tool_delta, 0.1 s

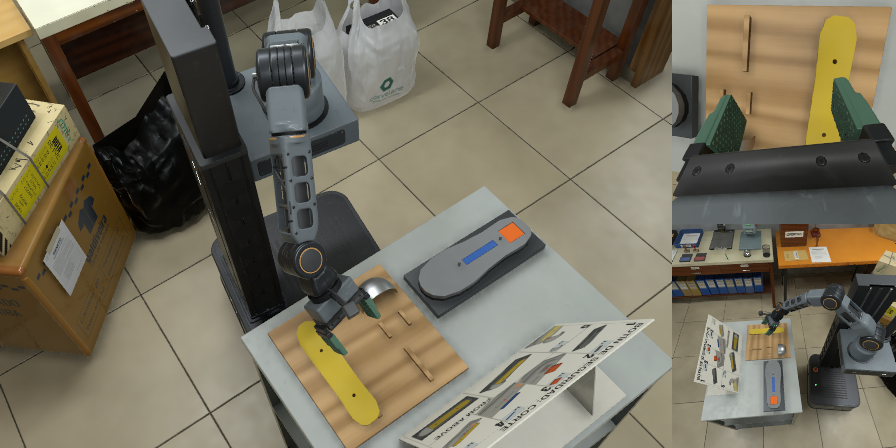R -27 1173 581, 49 78 -40, -67 4 -74, 88. Base. Camera 1301, -4 81 58, 100 5 0

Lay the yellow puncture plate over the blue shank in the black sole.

R493539498490503511500 B500500500
